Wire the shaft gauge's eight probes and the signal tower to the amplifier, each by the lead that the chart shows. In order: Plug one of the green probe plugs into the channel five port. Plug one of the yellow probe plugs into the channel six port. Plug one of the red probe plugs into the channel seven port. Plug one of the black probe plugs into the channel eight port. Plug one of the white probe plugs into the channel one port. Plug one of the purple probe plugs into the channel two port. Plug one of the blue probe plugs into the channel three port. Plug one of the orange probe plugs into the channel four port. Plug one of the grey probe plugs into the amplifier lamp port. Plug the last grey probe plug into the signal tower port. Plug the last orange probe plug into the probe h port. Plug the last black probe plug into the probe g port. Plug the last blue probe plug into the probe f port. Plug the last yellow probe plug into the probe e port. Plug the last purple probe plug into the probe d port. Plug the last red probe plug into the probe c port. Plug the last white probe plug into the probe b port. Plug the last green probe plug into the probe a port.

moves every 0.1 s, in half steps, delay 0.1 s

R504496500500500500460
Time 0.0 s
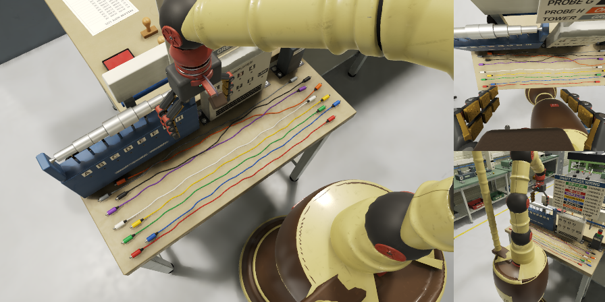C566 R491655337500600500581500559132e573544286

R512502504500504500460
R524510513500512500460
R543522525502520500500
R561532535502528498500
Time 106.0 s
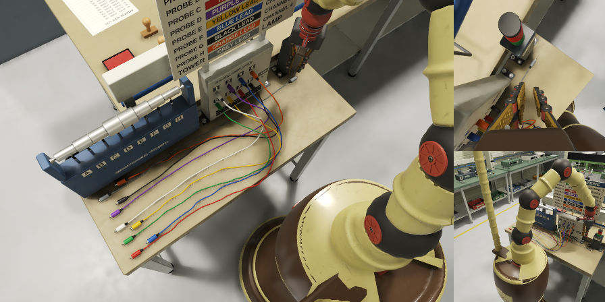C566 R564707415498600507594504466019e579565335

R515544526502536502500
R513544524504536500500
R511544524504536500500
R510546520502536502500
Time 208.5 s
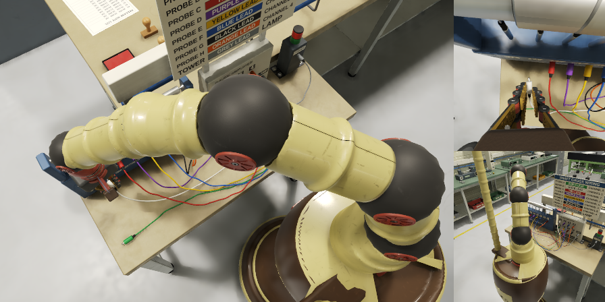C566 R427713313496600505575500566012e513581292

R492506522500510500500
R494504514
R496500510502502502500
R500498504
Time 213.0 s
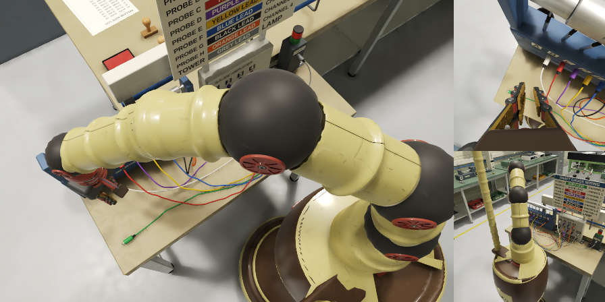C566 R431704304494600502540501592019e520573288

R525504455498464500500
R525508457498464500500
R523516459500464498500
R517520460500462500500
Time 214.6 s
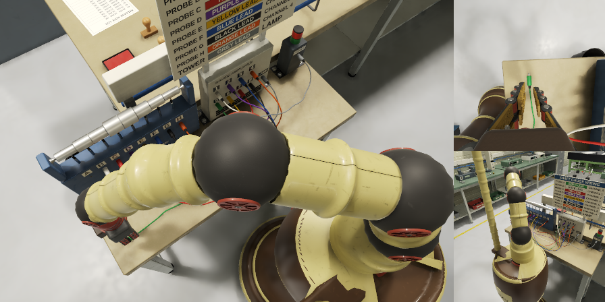C566 R437730283495600495441501581019e512583281

hold
hold
hold
R502508500
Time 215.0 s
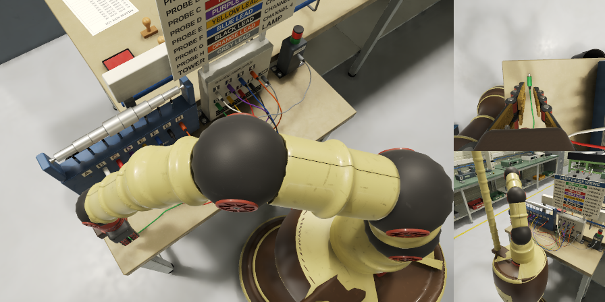C566 R437730283496600495440501580019e512584281

R500520500
R500532498502500502500
R500536498
R502530498
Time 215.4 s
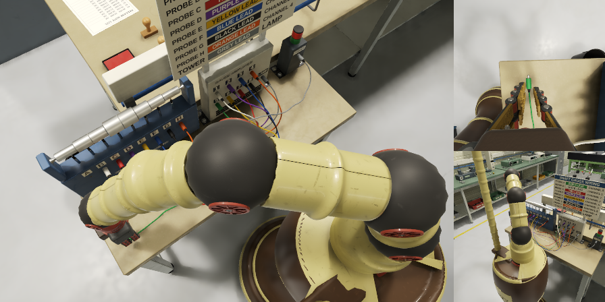C566 R436736283495600496440500580019e509587281

R502520498
R502512498
R502508500
R502502500
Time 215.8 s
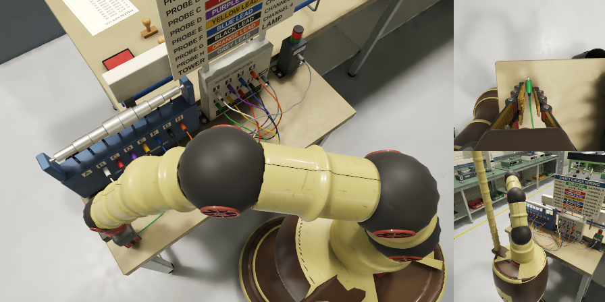C566 R436741282495600496440500580019e507591281

hold
R504496500500502500481
hold
hold
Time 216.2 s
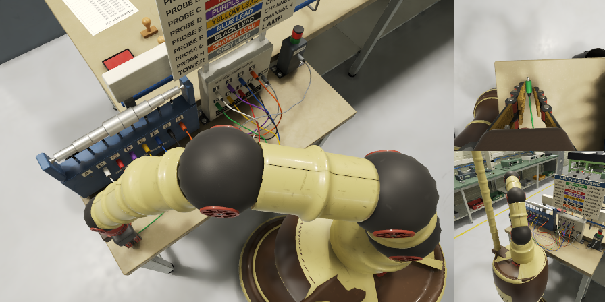C566 R436741282495600496441500581019e507591281

hold
hold
hold
R502496498
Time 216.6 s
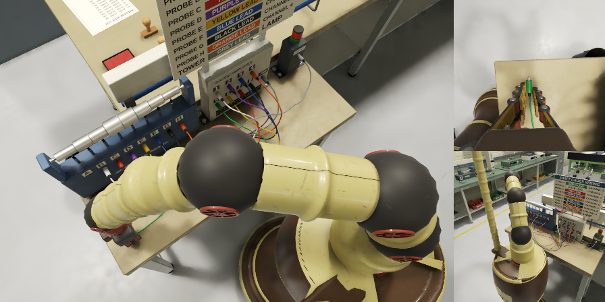C566 R436741282495600496441500581013e507591281

hold
hold
R502496500
hold
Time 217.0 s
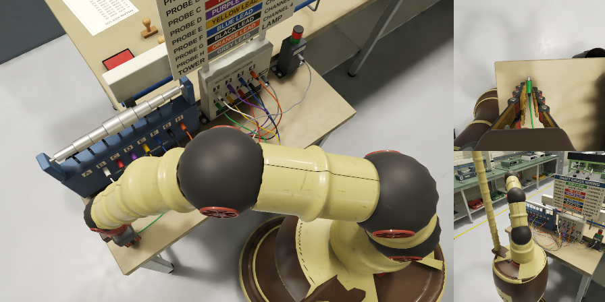C566 R436741282495600496441500581012e507591280

hold
R502490500
R504480500
R504468502500508500500
R504460502500516500500
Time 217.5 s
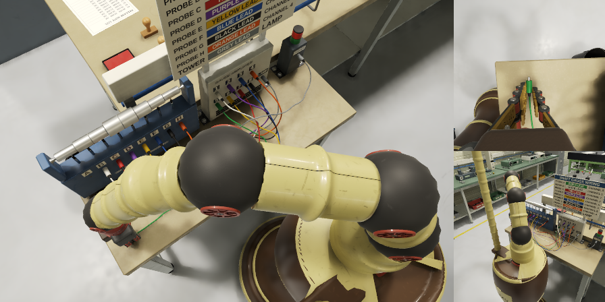C566 R436740282495600496441500581012e507590280

R502456502500526500500
R502454502500534500500
R500452504500538500500
R500452506500538500500
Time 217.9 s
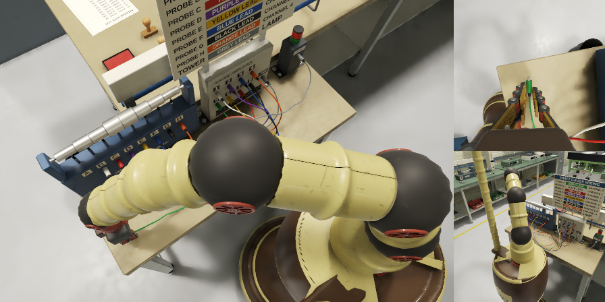C566 R436731283494600497457500590012e511584280

R498452508500538500500
R496454510500538500500
R494454512500538500500
R492456514500538500500
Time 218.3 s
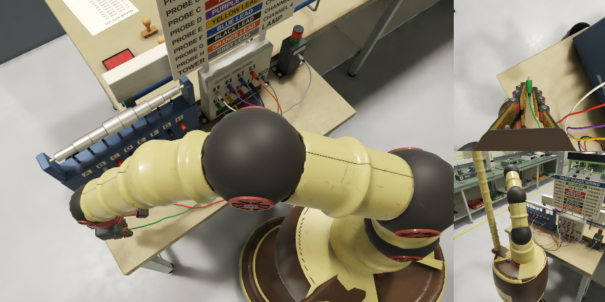C566 R435721285493600499485500599012e515579280

R488460518500538500500
R484464522500538500500
R481470528500538500500
R479476532500540500500
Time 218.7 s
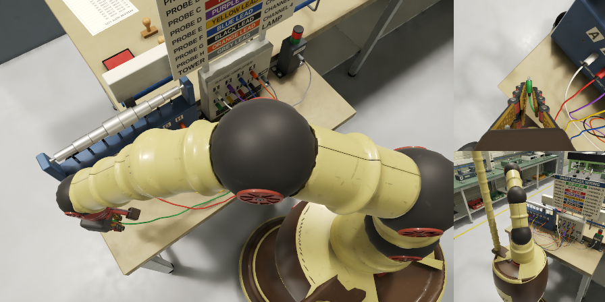C566 R432713289493600501514500599012e517576281

R477482534500540500500
R479490534500538500500
R477494536502536502500
R477500536502538502500
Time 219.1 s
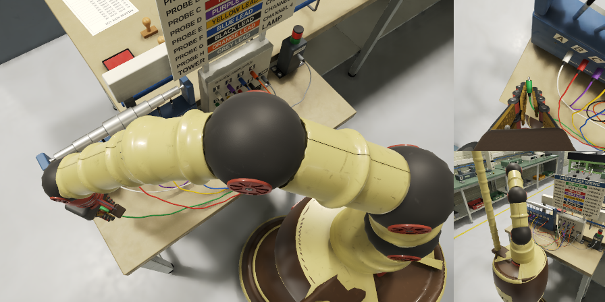C566 R427710296494600502543501590012e515578284

R477502536500538500500
R479506536500538500500
R479508536502538502500
R479510534502534502500
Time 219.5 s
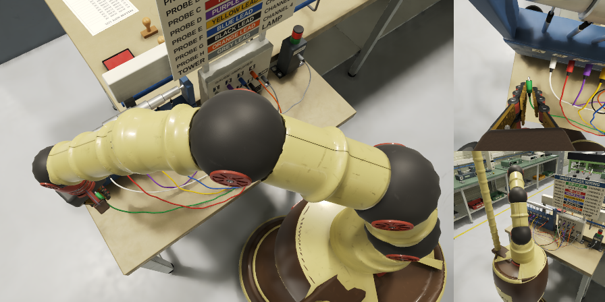C566 R421711304495600504567500574012e510582288

R481508528500524502500
R487508524500512502500
R492504518
R494500510500502500500
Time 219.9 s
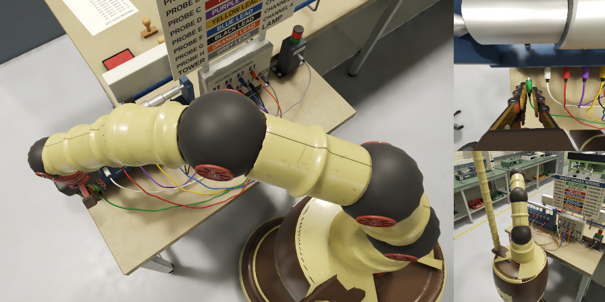C566 R417714311495600505580501560012e507587291

hold
R502498500
hold
hold
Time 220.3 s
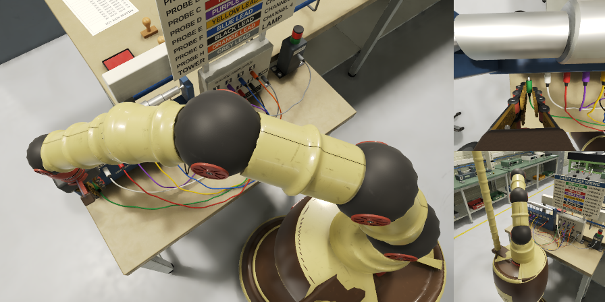C566 R415715312496600505580500560012e506588292

R500496504
R496496508
R496496510
R496496508
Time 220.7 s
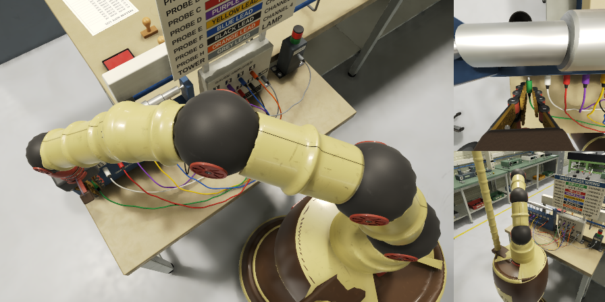C566 R414715313496600505580501560012e505589292

R496498508502498502500
R496498510
R496496512500500500500
R492494516
